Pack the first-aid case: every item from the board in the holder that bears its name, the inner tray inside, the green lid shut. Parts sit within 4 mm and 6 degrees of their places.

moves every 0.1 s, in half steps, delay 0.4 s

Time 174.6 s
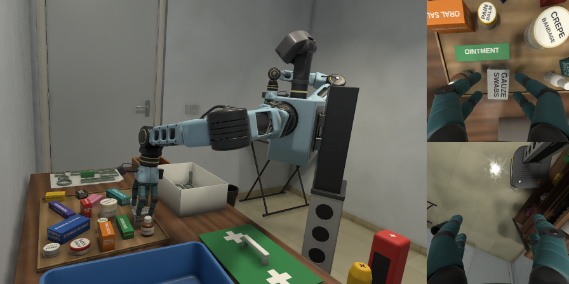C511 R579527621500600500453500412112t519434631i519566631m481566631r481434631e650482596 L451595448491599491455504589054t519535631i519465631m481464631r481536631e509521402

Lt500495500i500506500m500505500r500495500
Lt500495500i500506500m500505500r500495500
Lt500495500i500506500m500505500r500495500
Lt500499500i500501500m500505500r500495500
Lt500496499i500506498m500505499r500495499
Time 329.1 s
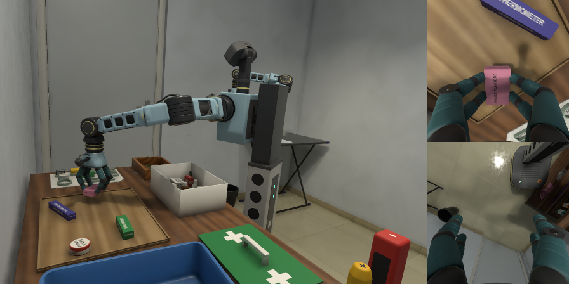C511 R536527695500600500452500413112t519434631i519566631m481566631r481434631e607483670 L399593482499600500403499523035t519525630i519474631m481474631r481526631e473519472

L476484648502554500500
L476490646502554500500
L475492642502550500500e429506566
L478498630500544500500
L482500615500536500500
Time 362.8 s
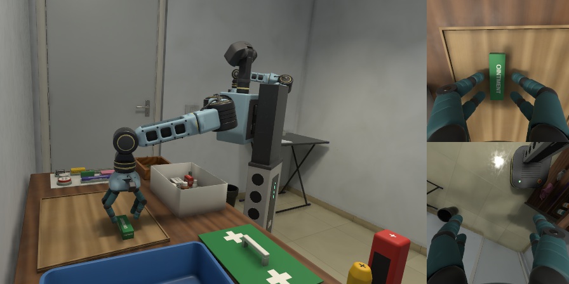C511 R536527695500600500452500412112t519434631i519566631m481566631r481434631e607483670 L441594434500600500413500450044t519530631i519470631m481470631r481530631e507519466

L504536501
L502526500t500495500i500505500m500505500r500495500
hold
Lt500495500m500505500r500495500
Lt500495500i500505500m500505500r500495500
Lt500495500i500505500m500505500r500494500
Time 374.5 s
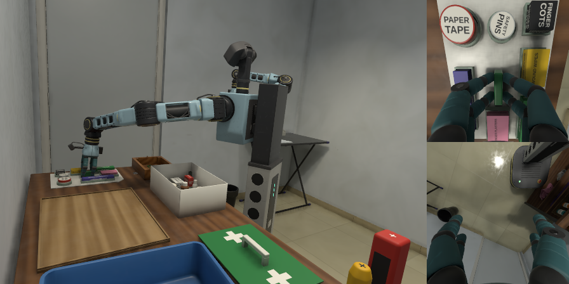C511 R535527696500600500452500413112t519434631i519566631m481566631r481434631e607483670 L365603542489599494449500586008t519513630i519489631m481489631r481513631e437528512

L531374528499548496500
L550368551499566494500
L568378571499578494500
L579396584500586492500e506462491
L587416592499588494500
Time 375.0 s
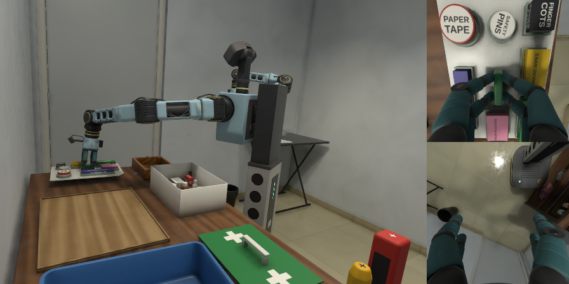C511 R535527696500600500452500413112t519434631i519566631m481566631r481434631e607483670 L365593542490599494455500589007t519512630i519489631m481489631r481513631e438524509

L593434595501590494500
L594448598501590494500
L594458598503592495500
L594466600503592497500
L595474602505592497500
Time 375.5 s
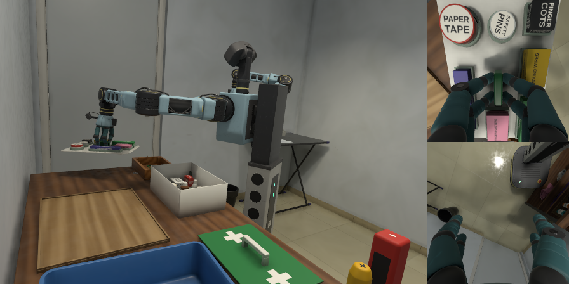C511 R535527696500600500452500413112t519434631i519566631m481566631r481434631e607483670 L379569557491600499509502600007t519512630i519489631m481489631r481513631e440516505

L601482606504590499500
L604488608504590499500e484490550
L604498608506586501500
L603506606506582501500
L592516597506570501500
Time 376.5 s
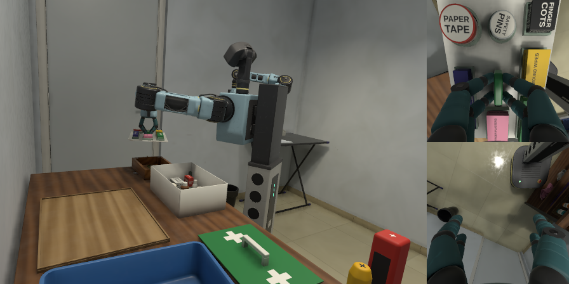C511 R535527696500600500452500413112t519434631i519566631m481566631r481434631e607483670 L420561602498600510598500517007t519512630i519489631m481489631r481513631e434513521

hold
hold
hold
hold
B498501505
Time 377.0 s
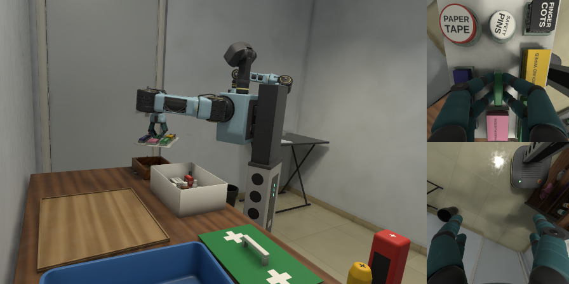C511 R535527696500600500452500412112t519434631i519566631m481566631r481434631e607483670 L429568611500599512600500494007t519512630i519489631m481489631r481513631e433516528

B493504519
B487508537
B482511551
B479513559
B478513562
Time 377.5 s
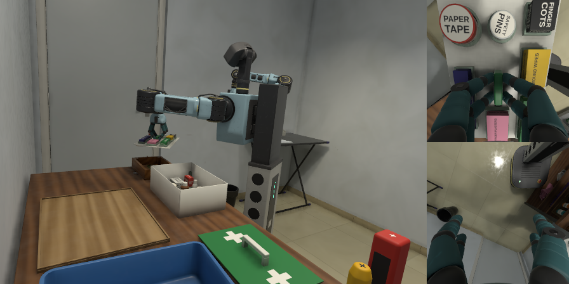C511 R534528696500600500453500412112t519434631i519566631m481566631r481434631e607483670 L429569610501599512600500495007t519512630i519489631m481489631r481513631e434517527

B479512559
B483510549
B488508534
B494504517
B497503511
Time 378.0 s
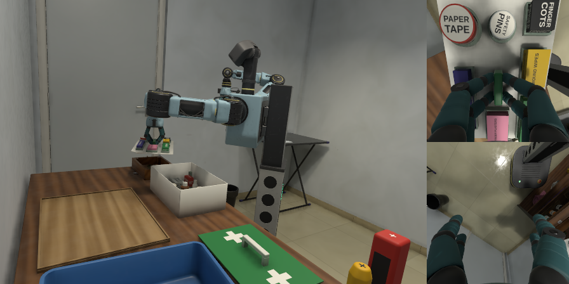C511 R517527679500600500472500404112t519434631i519566631m481566631r481434631e594483671 L432569574498599513599500515007t519512630i519489631m481489631r481513631e451516497

Lt500482491m500531480 B494507522
B489513539
B485517553
B482519561
B482520562
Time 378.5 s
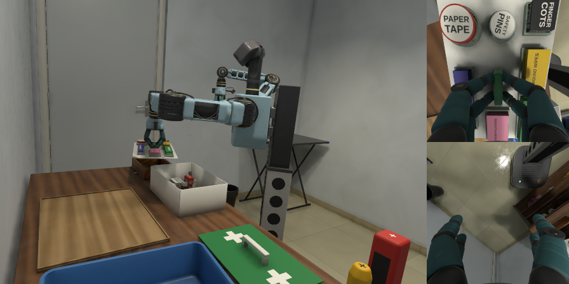C511 R509528672500600500482500402112t519434631i519566631m481566631r481434631e586483670 L435569558497599512597500525007t519512630i519489631m481489631r481513631e465517481

B484518556
L501496506498500500500 B487514545
B492509530
L501496504
hold
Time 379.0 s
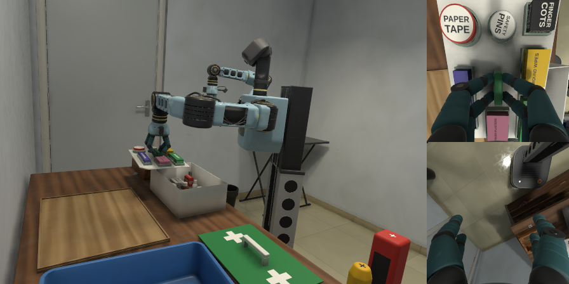C511 R496527648500600500503500400112t519434631i519566631m481566631r481434631e572483663 L447569521494599512589500545007t519512630i519489631m481489631r481513631e489516454

hold
hold
hold
hold
hold
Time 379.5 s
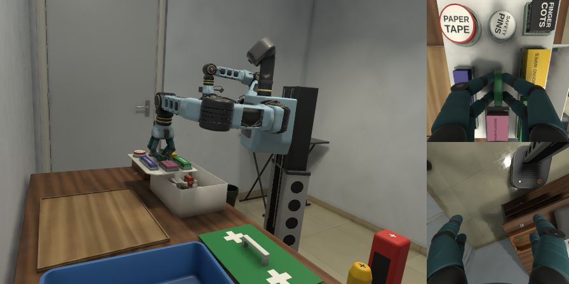C511 R491528640500600500510500400112t519434631i519566631m481566631r481434631e564483660 L451569510494599510586500551007t519512630i519489631m481489631r481513631e502516444

hold
hold
hold
hold
L522496495
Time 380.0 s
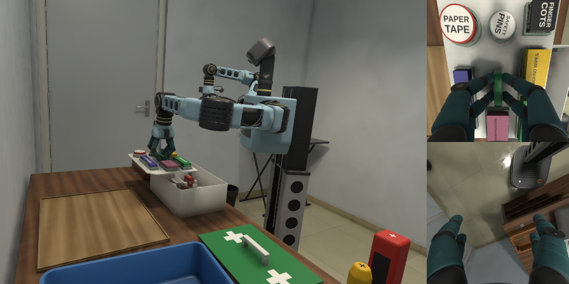C511 R491527640500600500510500400112t519434631i519566631m481566631r481434631e565483660 L452569510494599510586500551007t519512630i519489631m481489631r481513631e502516444

L541498491501500502500
L564498488501500504500
L579500486501500504500
L586504485501500504500
L584506485501500504500
L575510487
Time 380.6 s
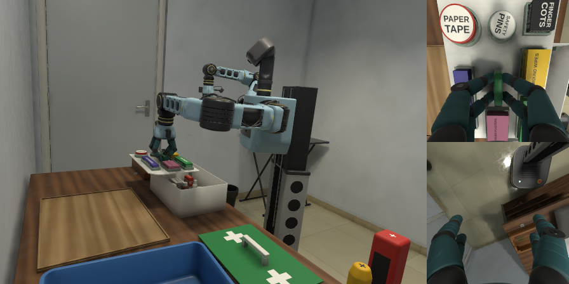C511 R491528640500600500510500400112t519434631i519566631m481566631r481434631e565483660 L454569510493599510586501551007t519512630i519489631m481489631r481513631e504516442

L564512488500500502500
L547514492
L532514495500500500500
L517508496
L509502498
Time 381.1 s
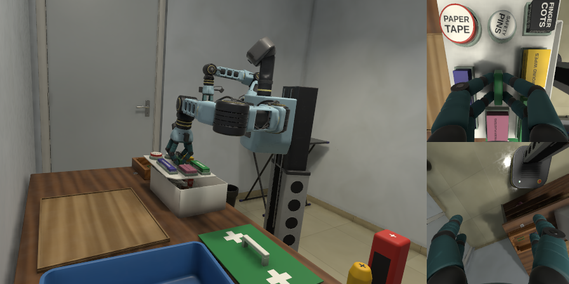C511 R491527640500600500510500400112t519434631i519566631m481566631r481434631e565483660 L471570507489599511586504551007t519513630i519489631m481489631r481513631e513518433

hold
hold
L502498500
L502502500
L501506502500500502500
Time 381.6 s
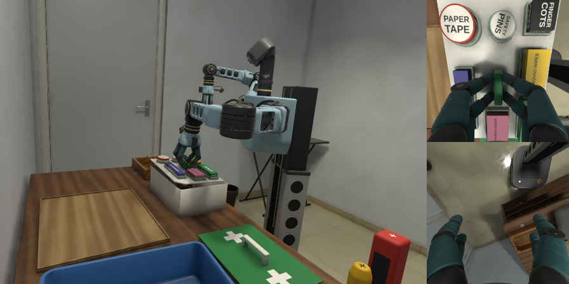C511 R491527640500600500510500400112t519434631i519566631m481566631r481434631e565483660 L477573506488599511586505551007t519513630i519489631m481489631r481513631e517519431

L501508502
L502510500
L506508499
L511506498
L513502497
L515500495
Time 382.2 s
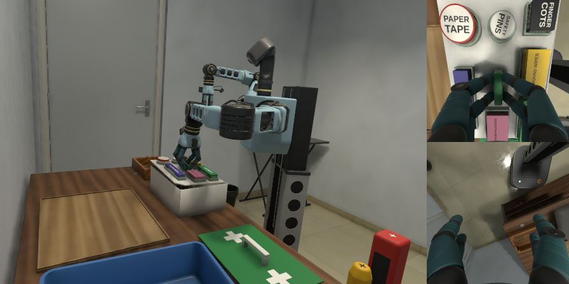C511 R491527640500600500510500400112t519434631i519566631m481566631r481434631e565483660 L477575506488599511586505551007t519513630i519489631m481489631r481513631e517519431

L515498495
L511502496500500498500
L504504499499500496500
L502508499499500494500
L500508498
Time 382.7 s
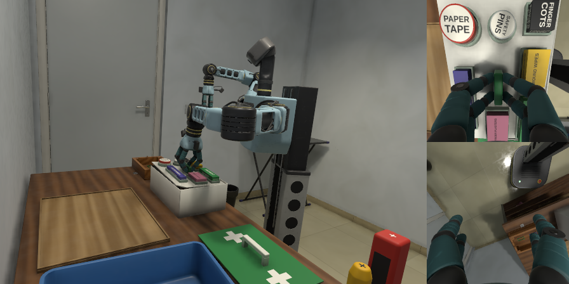C511 R491527640500600500510500400112t519434631i519566631m481566631r481434631e565483660 L479576506487599511586505551007t519513630i519489631m481489631r481513631e517520430

L500508498499500496500
L500508498499500496500
L502508499499500494500
L502508499t500483492i500531480m500531479
L502508499
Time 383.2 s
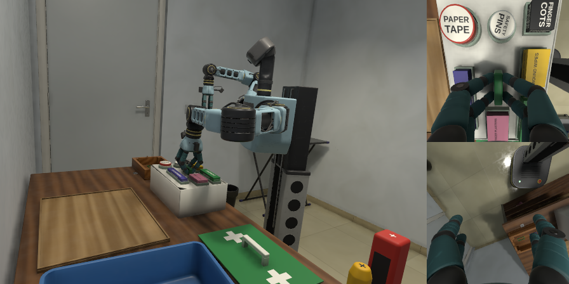C511 R491528640500600500510500400112t519434631i519566631m481566631r481434631e565483660 L480578506490599510586503551007t519512630i519489631m481489631r481513631e517521430

L500510498
L500510498
L502510499e500496498
L502510499
L502508499
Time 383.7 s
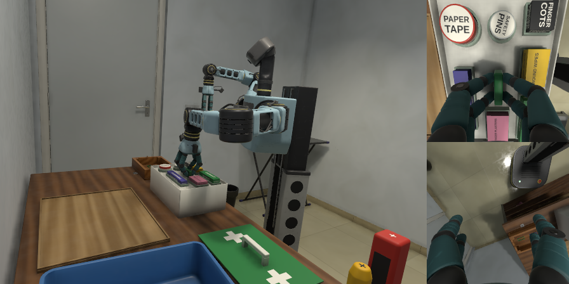C511 R491528640500600500510500400112t519434631i519566631m481566631r481434631e565483660 L479581506494599510586500551007t519513630i519489631m481489630r481513631e516522431

L502508499
L502510499
L502510499
L502510499
L502508499
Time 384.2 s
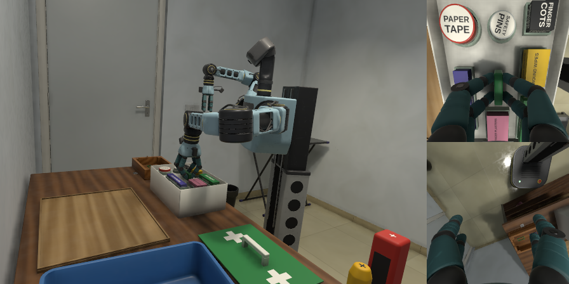C511 R491527640500600500510500400112t519434631i519566631m481566631r481434631e565483660 L479583505493599510586501551007t519513630i519489631m481489630r481513631e516522431

L502510499
L502510499
L502508499
L502504499
hold
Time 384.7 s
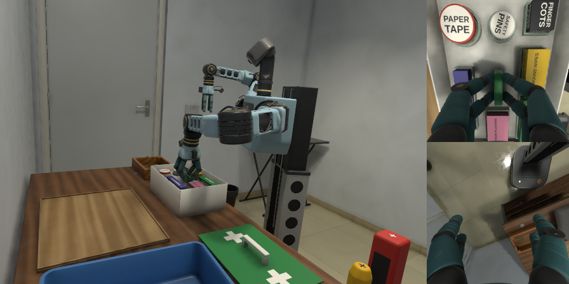C511 R491527640500600500510500400112t519434631i519566631m481566631r481434631e565483660 L479586505494599510586500551007t519513630i519489631m481489630r481513631e516523432

hold
L502498499
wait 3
L502496499
hold
hold
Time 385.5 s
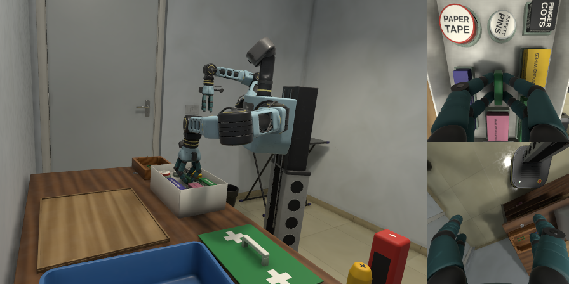C511 R491527640500600500510500400112t519434631i519566631m481566631r481434631e565483660 L479587505494599510586500551007t519513630i519489631m481489630r481513631e516524432

hold
L502500499t500484493i500528483m500528482r500471484
Lt500493497i500514494m500514493r500486494
Lt500501500i500499500m500499500r500501500
Lt500503500i500497500m500497500r500503500
Lt500503500i500497500m500497500r500503500
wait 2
L502486500i500497500m500497500r500501500
L502466500t500502501i500495500m500495500r500503500
L506450485t500506501i500492500m500492500r500506500
L511446460
L522454421497500497500
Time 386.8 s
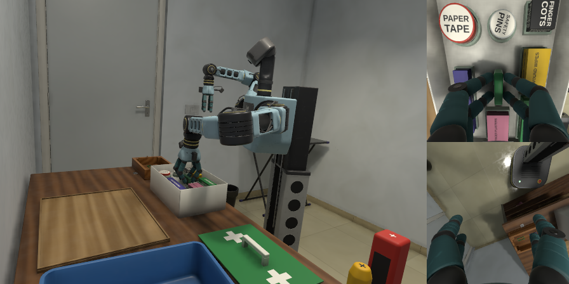C511 R491527640500600500510500400112t519434631i519566631m481566631r481434631e565483660 L479587505494599510586500551015t519516630i519485631m481485631r481517631e516524432

L535466385495502495500t500502500r500502500
L543478358493502494500
L550486347491502494500
L559494345489502493500
L564498349487502493500
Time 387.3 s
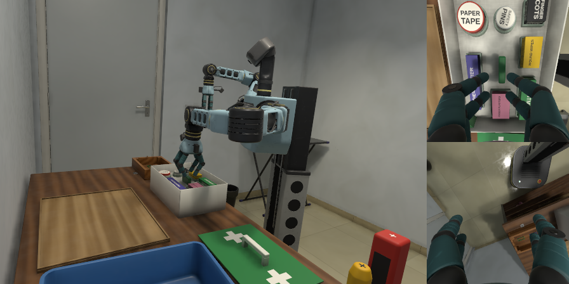C511 R491528640500600500510500400112t519434631i519566631m481566631r481434631e565483660 L481578497494599509586501551028t519522631i519477631m481478631r481522631e522520428

L571502352487502493500
L581504355487502493500e643504513
Re500504502 L588508360487502493500e639508528
L597512364487502493500e630504541
L602516372488502491500e624500549
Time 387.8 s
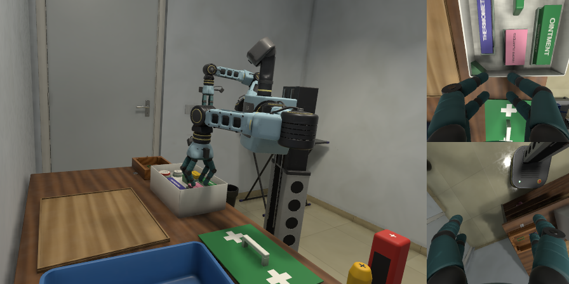C511 R491527640500600500510500400112t519434631i519566631m481566631r481434631e565483660 L493576464497600504587500550029t519523631i519477631m481477631r481523631e554520419

L609522377488502491500e615498560
L606528387487500493500e599494558
L602532398489500493500e583492556
L589536416491500494500e563494547
L576540431
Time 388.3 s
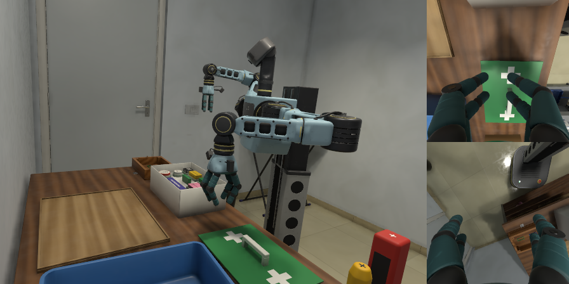C511 R492527640500600500510500400112t519434631i519566631m481566631r481434631e564484660 L512578435502600496588501548029t519523631i519477631m481477631r481523631e584521426

L552544455
L528544476497502497500
L511532490
L502518499
hold
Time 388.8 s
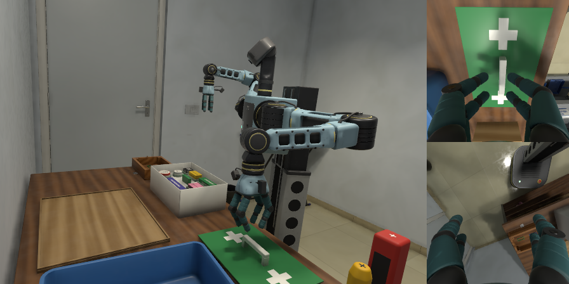C511 R492527640500600500510500400112t519434631i519566631m481566631r481434631e564484660 L531585415505599491588500548029t519523631i519477631m481477631r481523631e601520437

hold
hold
hold
hold
hold
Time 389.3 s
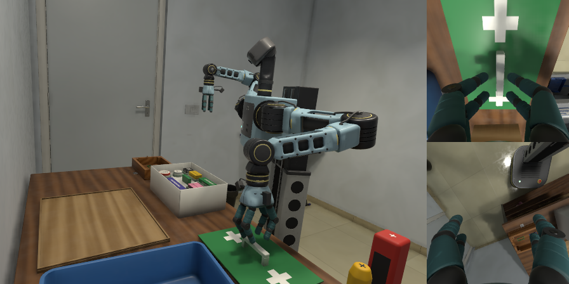C511 R492527640500600500510500400112t519434631i519566631m481566631r481434631e564484660 L534591413506599489588500547029t519523631i519477631m481477631r481523631e602519438

L498500501
hold
hold
L500500500
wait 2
L506518501500498500500
L510534502
L510542502500498500500e500508498
L506536501t500495500i500505500m500504500r500495500
L501522502
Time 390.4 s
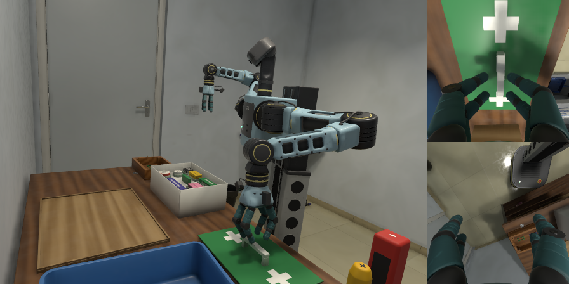C511 R492527640500600500510500400112t519434631i519566631m481566631r481434631e564484660 L533591413506599489588500547029t519523631i519477631m481477631r481523631e602519438

Lt500495500m500504500
Lt500495500i500505500m500504500r500495500
Lt500495500i500505500m500504500r500495500
Lt500495500i500505500m500504500
Lt500499500i500505500m500504500r500495500
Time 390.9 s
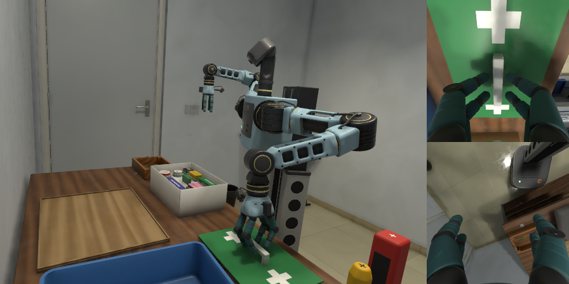C511 R492527640500600500510500400112t519434631i519566631m481566631r481434631e564484660 L535598414506599489588500548023t519519631i519480631m481479631r481520631e602520437

L500500500t500501500i500501500m500504500r500498500
Lt500498499i500502499m500501499
Lt500489496i500514494m500512495r500487494
Lt500481492i500525487m500523488r500475487
Lt500478489i500532481m500531483r500468481
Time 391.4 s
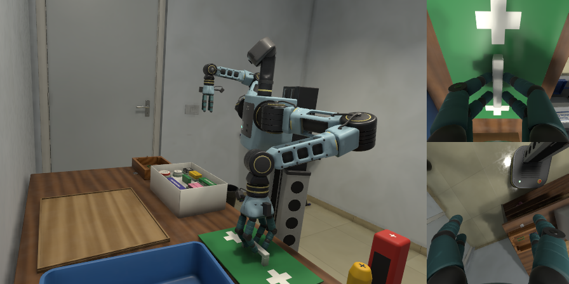C511 R492527640500600500510500400112t519434631i519566631m481566631r481434631e564484660 L535598414506599489588500548014t519515631i519485632m481485631r481514631e602520437

L500496500i500532481m500530483
L500476500r500470482
L498452501
L487426513e504496507
L470408530500498500500e496504493
L447400549
L429402566500498500500
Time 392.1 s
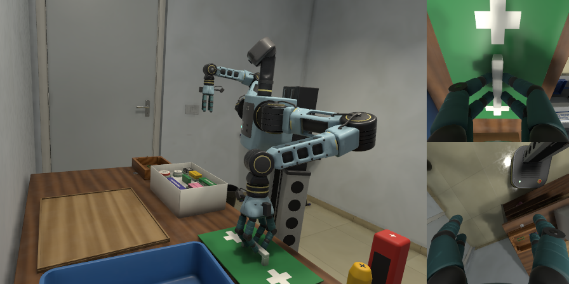C511 R492527640500600500510500400112t519434631i519566631m481566631r481434631e564484660 L535597414506599489588500548009t519512630i519486631m481486630r481512630e602520437

L414414579500498500500
L406426587
L400438594500498500500e382504434
L397446597e363506437
L394456601502496500500
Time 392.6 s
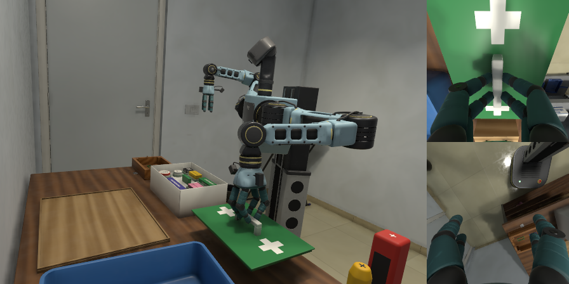C511 R492527640500600500510500400112t519434631i519566631m481566631r481434631e564484660 L527579421506599489587500549009t519512630i519486631m481486630r481512630e599519435

L394464603
L394472603
L396480601500498500500
L405488593
L415496585500498502500
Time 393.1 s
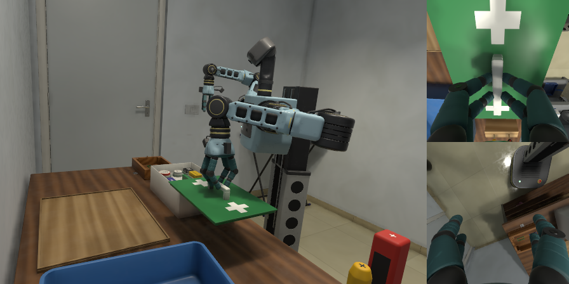C511 R492527640500600500510500400112t519434631i519566631m481566631r481434631e564484660 L506566440506599489586500551009t519512630i519486631m481486630r481512630e574520422

L428502572
L441506558
L457508543
L470510532501498502500
L483506519
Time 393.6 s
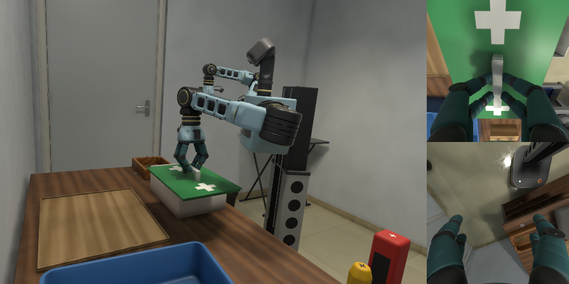C511 R491527640500600500510500400112t519434631i519566631m481566631r481434631e564484660 L484562461508599489585499552009t519512630i519486631m481486630r481512630e540518421

hold
hold
L502498500
hold
hold
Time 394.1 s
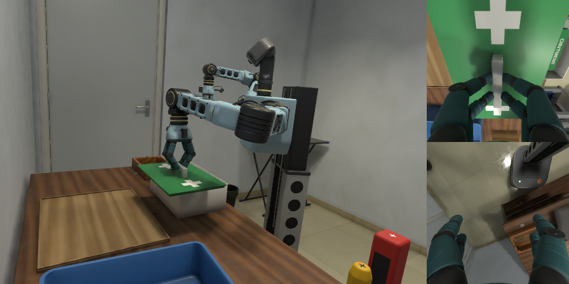C511 R491527640500600500510500400112t519434631i519566631m481566631r481434631e565484660 L474564470507599490585499553009t519512630i519486631m481486630r481512630e527519425

hold
hold
hold
L504496499
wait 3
L505498524
L509498551498502501500
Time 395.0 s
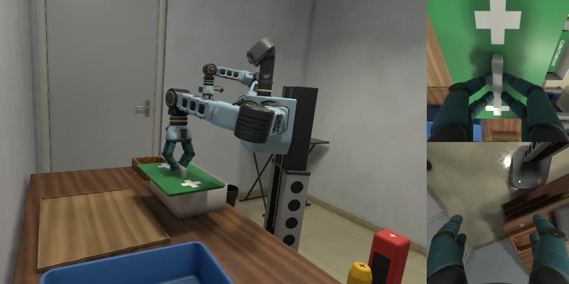C511 R491527640500600500510500400112t519434631i519566631m481566631r481434631e565484660 L474564470507599490585500553009t519512630i519486631m481486630r481512630e527519425

L512500583e451492526
L515502604498502501500
L517506613498502501500
L517510611498502501500
L516514598498502501500
L514516581
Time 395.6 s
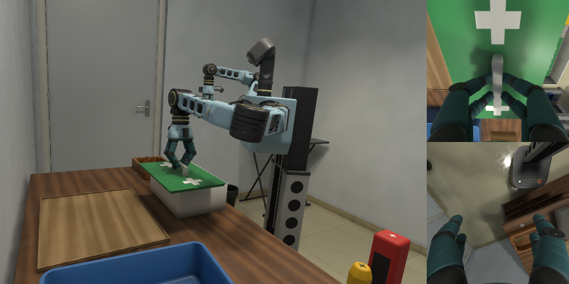C511 R491527640500600500510500400112t519434631i519566631m481566631r481434631e565484660 L475564477506599489585501552009t519512630i519486631m481486630r481512630e523519427

L511518560500500502500
L509518539
L506512520
L504506507
hold
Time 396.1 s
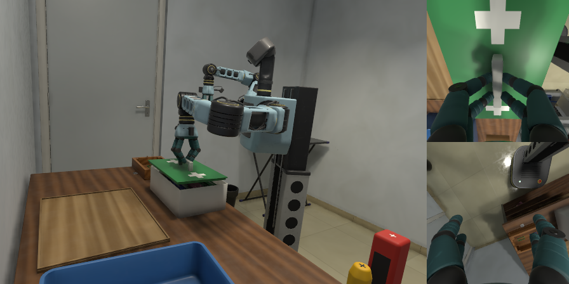C511 R491527640500600500510500400112t519434631i519566631m481566631r481434631e565484660 L478567500505599486586503551009t519512630i519486631m481486630r481512630e508519438

hold
hold
hold
L500500500
L498504501
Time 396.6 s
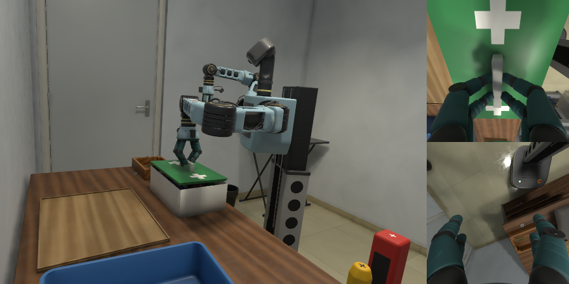C511 R491527640500600500510500400112t519434631i519566631m481566631r481434631e565484660 L479570505504599486586504551009t519512630i519486631m481486630r481512630e504520442

L500506502
L501508502
L503506505t500481491m500530482
L504504507
L506500512
L506500512
L504500511
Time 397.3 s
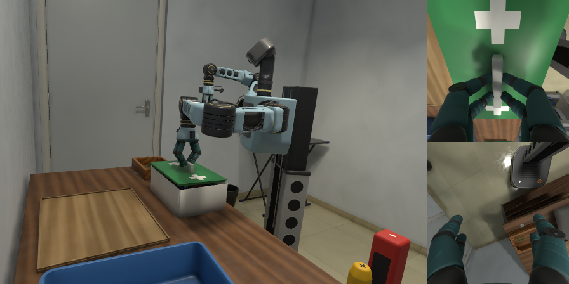C511 R491527640500600500510500400112t519434631i519566631m481566631r481434631e565484660 L478571505504599486586503551009t519512630i519486631m481486630r481512630e504520442

L503504507504500501500
L501506504504500499500
L500508500507500497500
L500508500
L500508500
